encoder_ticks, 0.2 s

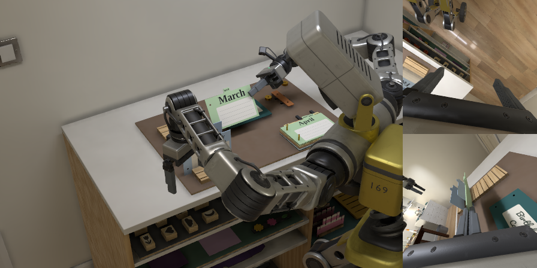R joints 97 67 -108 93 -11 50 -56, 495 -196 134, 23 92 -30, 75 -37 -55, 1. L joints 1 119 21 110 126 -99 28, 322 360 245, 0 0 -100, 0 100 0, 110. Torso joints 312. Base. Camera -407 1191 1172, 51 -63 -59, -80 -60 -5
3153,2811,816,3103,1924,2613,1413,1,2064,3407,2288,3298,3478,926,2366,110,312,0,0,2048

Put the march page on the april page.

3188,2879,763,3128,1950,2681,1466,0,2065,3407,2289,3297,3479,924,2365,110,311,0,0,2048
